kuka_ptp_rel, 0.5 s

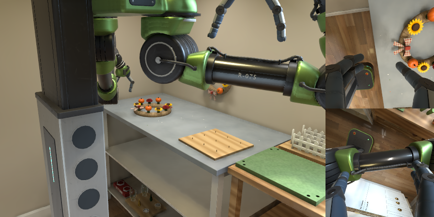R joints 60 79 129 -1 112 1, 173 -373 1351, -1 1 -100, 48 -88 -1, 126, tips 0 -75 146, 12 74 147, -12 74 147. L joints 61 41 84 39 -106 126, 428 713 972, 0 0 -100, 98 -19 0, 66, tips 0 43 146, 12 -41 146, -12 -41 147. Torso joints 546. Base. Camera -339 -783 1371, 55 78 -30, 82 -58 1

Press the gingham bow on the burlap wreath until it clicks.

END
